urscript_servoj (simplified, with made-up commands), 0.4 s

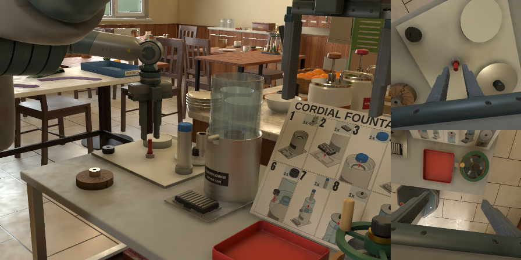R joints -4 119 9 117 118 -80 28, 432 -482 1157, 0 0 -100, 0 -100 0, 128. L joints 80 34 -90 83 -97 83 -56, 685 224 883, 0 0 -100, 97 -26 0, 32. Torso joints 735. Base. Camera -161 -775 1290, 69 66 -28, 70 -72 3
right: servoj([-0.0778, 2.0753, 0.1569, 2.0386, 2.0531, -1.4040, 0.4869])
right: rq_move(0)
left: servoj([1.3977, 0.6003, -1.5688, 1.4411, -1.7006, 1.4561, -0.9812])
left: rq_move(192)
set_torso([0.735])
set_base([0.000, 0.000, 0.0000])

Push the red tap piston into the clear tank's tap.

left: servoj([1.3673, 0.5968, -1.5768, 1.4315, -1.7256, 1.4207, -0.9827])
set_base([0.000, 0.000, 0.0003])
